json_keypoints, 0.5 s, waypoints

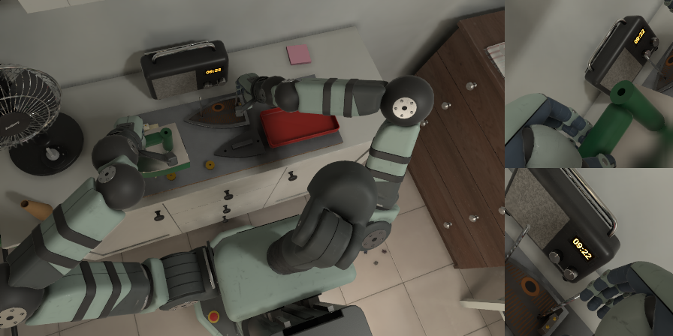R 501 -65 169, 0 8 -100, 100 9 0, 39, tips 13 14 104, 17 65 105, 3 64 105, -11 65 103. L 376 219 304, 0 0 -100, -99 12 0, 18, tips 14 -25 104, 15 -56 105, 4 -54 105, -11 -52 102. Base. Camera 42 139 1016, 28 -18 -94, -30 -95 10
{"right": {"points": [501.7, -74.3, 288.5, 472.1, -67.7, 168.7, 530.6, -62.6, 169.0], "thumb": [13.1, 13.5, 103.9], "index": [17.4, 65.2, 105.0], "middle": [3.4, 64.5, 104.8], "ring": [-10.7, 64.9, 102.5]}, "left": {"points": [376.0, 219.6, 423.5, 357.1, 221.4, 303.5, 394.4, 217.0, 303.5], "thumb": [14.1, -25.1, 104.1], "index": [14.7, -56.1, 105.4], "middle": [3.7, -54.4, 104.8], "ring": [-10.6, -52.0, 101.5]}, "base": [0.0, 0.0, 0.000]}

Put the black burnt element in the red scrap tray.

{"right": {"points": [544.4, -103.6, 283.2, 515.6, -88.8, 164.0, 574.4, -89.5, 164.2], "thumb": [13.2, 13.4, 103.9], "index": [17.4, 65.0, 105.0], "ring": [-10.7, 65.0, 102.5]}, "left": {"points": [374.4, 219.9, 424.8, 363.3, 220.7, 304.8, 385.6, 218.1, 304.8], "thumb": [15.1, -57.1, 88.2], "index": [16.4, -34.6, 97.2], "middle": [3.7, -45.8, 101.5], "ring": [-10.4, -49.6, 100.8]}}
